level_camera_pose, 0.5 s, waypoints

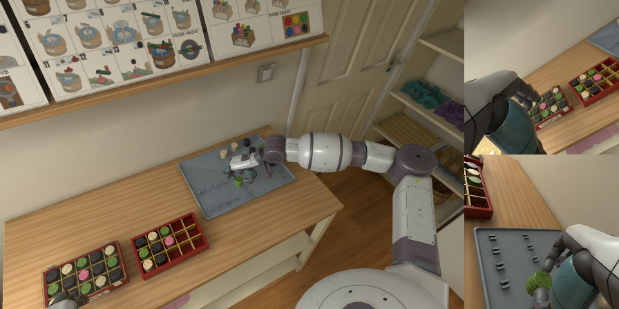R 44 939 683, -4 100 2, -96 -4 29, 16, tips 24 32 133, 26 82 135, 9 55 81. L -307 693 92, 1 100 1, 48 0 -88, 119, tips 21 14 152, 30 -130 154, 6 -130 154. Base. Camera 1024, 1 75 66, 100 -1 0
R511735421496600502404496529016t500500500i500500500m500500500 L423673273501600501548500412119t500500500i500500500m500500500 B500500500

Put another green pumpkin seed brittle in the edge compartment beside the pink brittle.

R480735383495600501404495529012t500501499i501496499m500499501
